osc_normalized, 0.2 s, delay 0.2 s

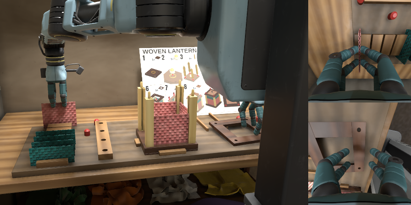R 350 -113 69, 2 0 -100, -98 -19 -2, 46, tips 19 -31 131, 19 31 131, -19 31 131, -19 -31 131. L 562 508 107, 0 0 -100, -100 -7 0, 0, tips 18 7 130, 19 -7 131, -19 -7 131, -19 7 130. Base. Camera -502 333 414, 95 -14 -28, -15 -99 0

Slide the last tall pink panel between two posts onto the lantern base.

[0.000, 0.000, 0.000, 0.000, 0.000, 0.000, 0.18, 0.000, 0.000, 0.000, 0.000, 0.000, 0.000, 0.000, 0.000, 0.000, 0.000, 0.000, 0.000, -0.059, -0.093, 0.166, -0.001, 0.001, -0.144, 1.00, 0.000, 0.000, 0.000, 0.000, 0.000, 0.000, 0.000, 0.000, 0.000, 0.000, 0.000, 0.000, 0.000, 0.000, 0.000]
